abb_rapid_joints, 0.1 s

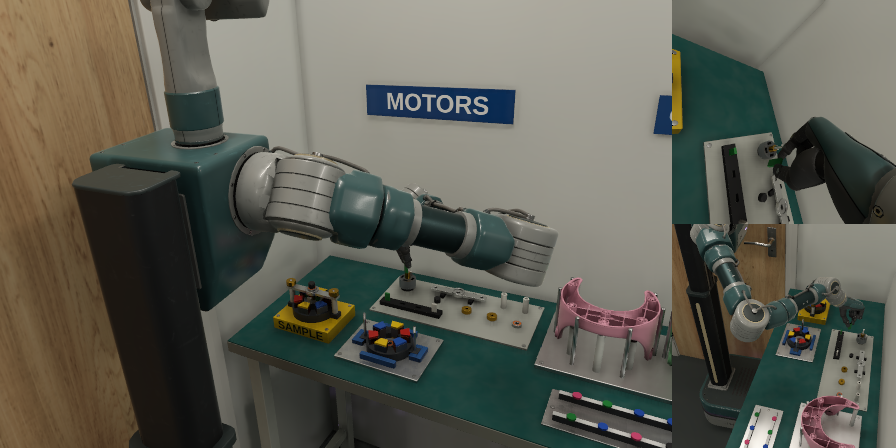R joints 55 51 -75 108 40 -51 20, 557 -118 113, 18 -15 -97, 75 65 4, 1, tips 15 35 124, 16 57 125, 7 45 64, -10 41 57, -21 41 52. Torso joints 770. Base. Camera -541 -541 737, 80 44 -41, 46 -89 -7
MoveAbsJ [55.3,50.7,-74.6,107.7,40.1,-50.8,20.2], vmax, fine, tool0;
g_MoveTo 0.5;
Set_thumb [14.7,35.1,124.5];
Set_index [15.9,56.8,125.4];
Set_middle [6.8,44.5,63.6];
Set_ring [-10.1,41.2,57.1];
Set_little [-21.4,40.7,51.6];
Set_torso [769.9];
Set_base [0.0,0.0,0.0];

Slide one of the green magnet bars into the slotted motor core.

MoveAbsJ [54.1,45.5,-71.5,106.1,31.1,-62.3,35.2], vmax, fine, tool0;
g_MoveTo 0.0;
Set_thumb [16.5,48.0,120.1];
Set_index [17.8,44.4,120.8];
Set_middle [6.8,44.7,63.1];
Set_ring [-10.5,41.5,56.9];
Set_little [-21.1,40.9,51.3];
